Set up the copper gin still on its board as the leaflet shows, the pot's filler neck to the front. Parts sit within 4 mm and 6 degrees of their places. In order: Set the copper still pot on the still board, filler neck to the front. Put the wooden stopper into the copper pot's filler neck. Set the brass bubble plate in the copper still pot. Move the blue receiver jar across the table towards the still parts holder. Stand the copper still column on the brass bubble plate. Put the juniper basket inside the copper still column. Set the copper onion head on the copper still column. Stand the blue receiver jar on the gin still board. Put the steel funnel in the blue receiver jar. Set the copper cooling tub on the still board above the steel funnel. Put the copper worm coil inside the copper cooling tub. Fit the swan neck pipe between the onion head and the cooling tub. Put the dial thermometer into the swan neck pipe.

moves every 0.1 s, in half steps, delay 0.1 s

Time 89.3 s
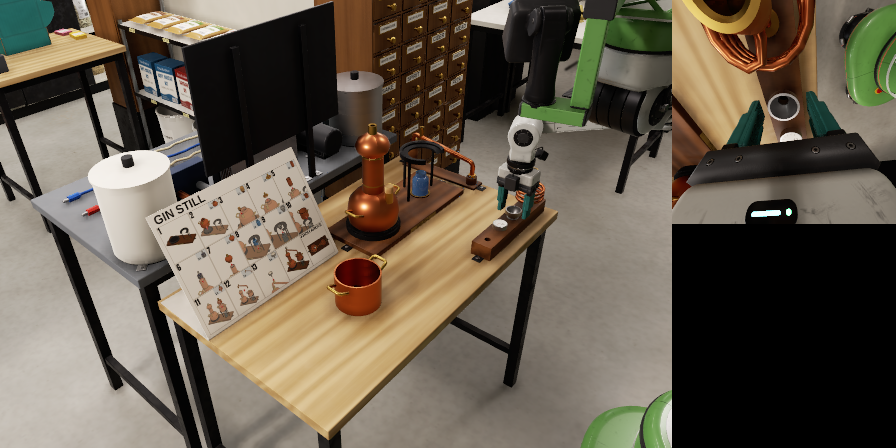C534 R610715575501600500574500433060e685633551

R500500500500500500460
R500500500500500500460
R500500500500500500460
hold
R500498500500500500460
R500498500500500500460
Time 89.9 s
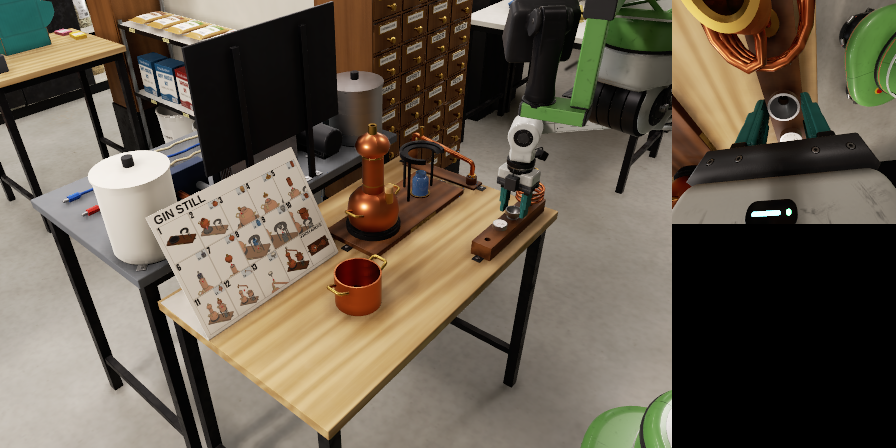C534 R610715575501600500574500433041e685633551

R500498500500500500490
R500500500500500500490
R500500500500500500490
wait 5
R500484500
R499468502
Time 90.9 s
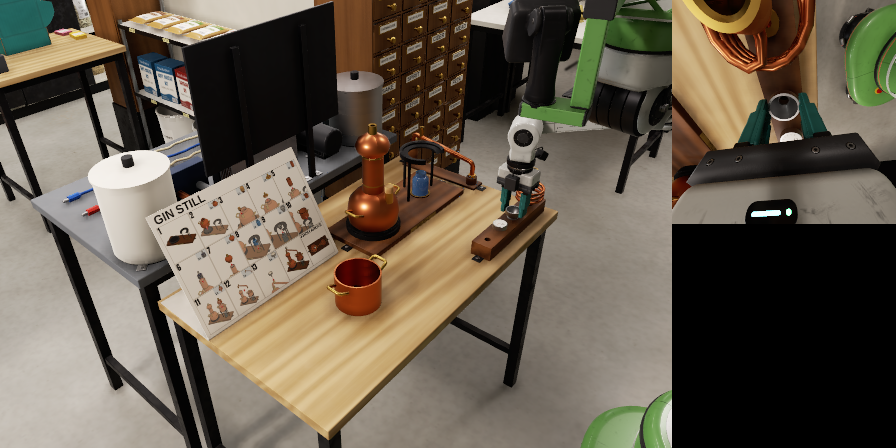C534 R610714575501600500574500433040e685633551

R493454508
R480448514
R460442532499500502500
R442438544501500503500
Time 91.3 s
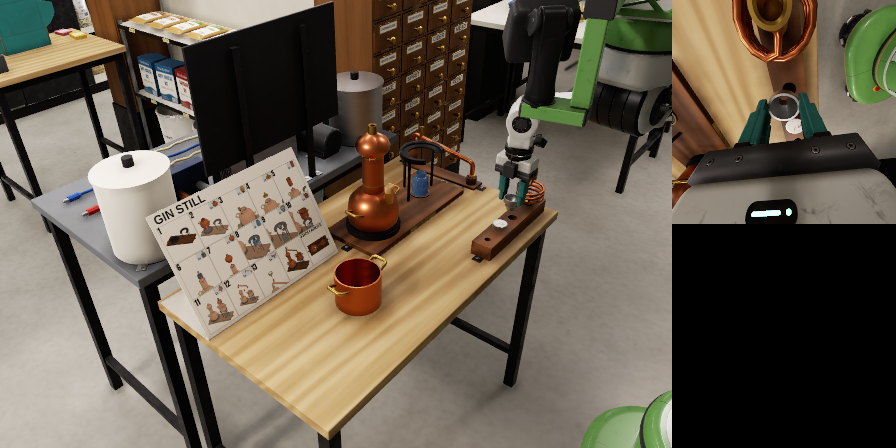C534 R607705577500600500574500433040e684628553

R432438555
R428440560504500501500e439480554
R423444561503500503500
R421448562
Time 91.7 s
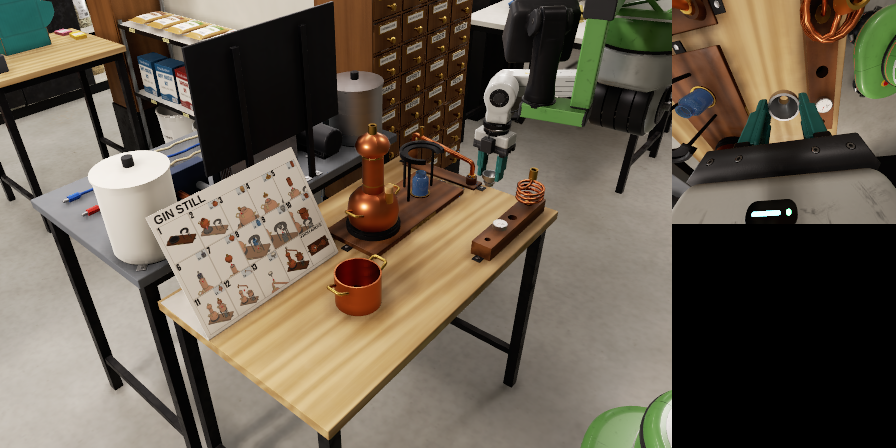C534 R593692589499600501574502433040e674624564

R419454565503500503500
R417460567
R416468568503500503500
R415474570503500503500
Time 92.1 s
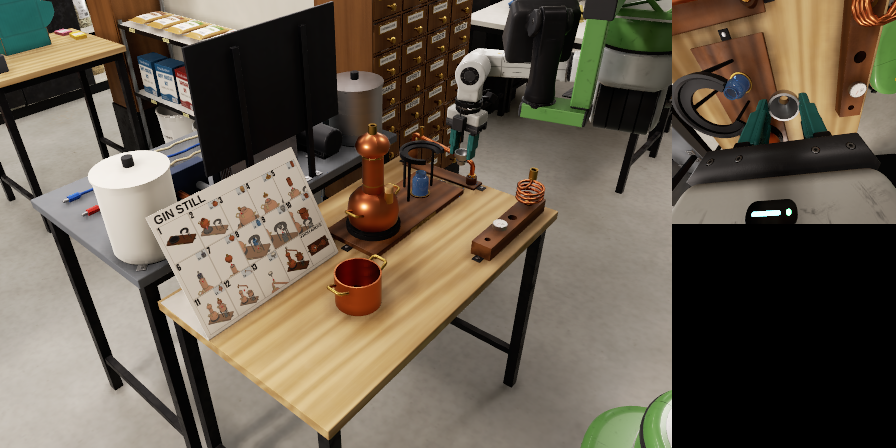C534 R575683603497600502574503433040e657619574

R415484570
R417496567504500501500
R432522555
R453544540504500501500
